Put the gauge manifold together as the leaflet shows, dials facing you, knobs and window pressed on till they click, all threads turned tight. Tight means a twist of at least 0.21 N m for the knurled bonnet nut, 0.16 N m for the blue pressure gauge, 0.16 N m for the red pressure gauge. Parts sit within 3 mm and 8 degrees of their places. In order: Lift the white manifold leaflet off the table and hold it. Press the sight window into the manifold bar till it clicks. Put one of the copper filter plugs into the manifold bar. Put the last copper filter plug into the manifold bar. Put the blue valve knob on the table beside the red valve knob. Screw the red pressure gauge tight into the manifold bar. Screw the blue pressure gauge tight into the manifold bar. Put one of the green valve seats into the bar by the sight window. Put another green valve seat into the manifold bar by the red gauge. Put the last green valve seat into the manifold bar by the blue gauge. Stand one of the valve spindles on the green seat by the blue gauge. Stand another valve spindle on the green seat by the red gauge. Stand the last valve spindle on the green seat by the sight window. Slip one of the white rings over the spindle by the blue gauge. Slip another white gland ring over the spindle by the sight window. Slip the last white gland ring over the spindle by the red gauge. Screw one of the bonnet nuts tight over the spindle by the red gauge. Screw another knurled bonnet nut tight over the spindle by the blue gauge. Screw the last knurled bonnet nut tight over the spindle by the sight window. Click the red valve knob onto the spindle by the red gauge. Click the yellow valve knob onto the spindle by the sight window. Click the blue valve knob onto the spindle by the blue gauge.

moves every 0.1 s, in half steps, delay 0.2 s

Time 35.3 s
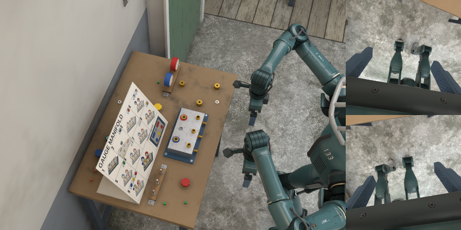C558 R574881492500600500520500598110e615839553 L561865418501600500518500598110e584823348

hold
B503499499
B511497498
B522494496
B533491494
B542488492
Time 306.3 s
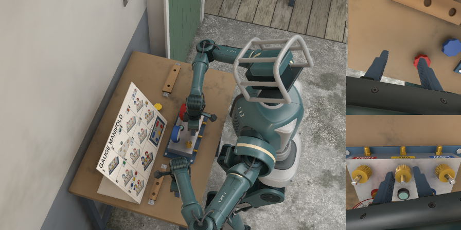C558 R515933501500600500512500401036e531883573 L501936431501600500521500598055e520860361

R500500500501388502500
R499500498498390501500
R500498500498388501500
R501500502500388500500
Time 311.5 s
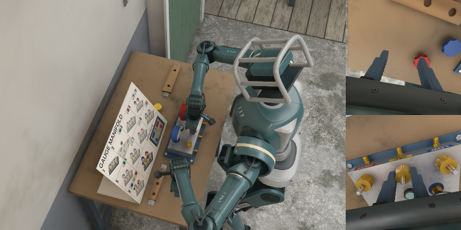C558 R516933501500600500449500414027e532887573 L501936431501600500521500598055e520860361

R500498500500612500500
R500498500502606499500e502516495
R499498498501566497500
hold
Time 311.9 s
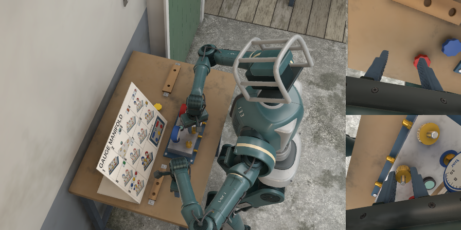C558 R516933501500600500401500484027e534892572 L501936431501600500521500598055e520860361

R499498498500504500500
hold
hold
R499498498498498501510
R499498498498498501509
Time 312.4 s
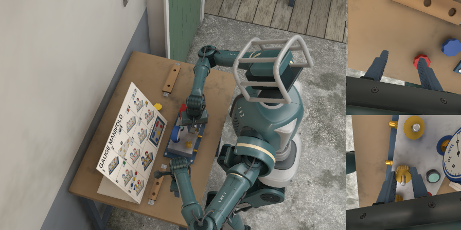C558 R516933501500600500401500488027e533892572 L501936431501600500521500598055e520860361

R500500500
hold
R501500502500492500500
R500500500500456500500
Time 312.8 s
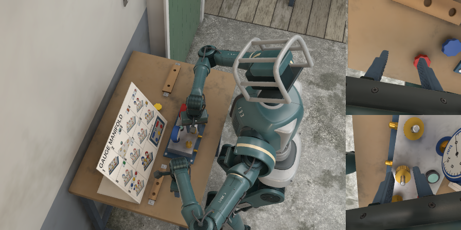C558 R515933501500600499401500488036e534892572 L501936431501600500521500598055e520860361

R500500500500416500500
R500500500500396500500
R500500500501392502500
R500500500501390502500
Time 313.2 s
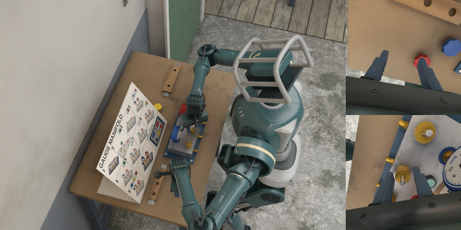C558 R516933501500600500414500449036e533889573 L501936431501600500521500598055e520860361

R502500499500390500500
R501500502500392500500
R500500500500392500500
R500500500500392500500
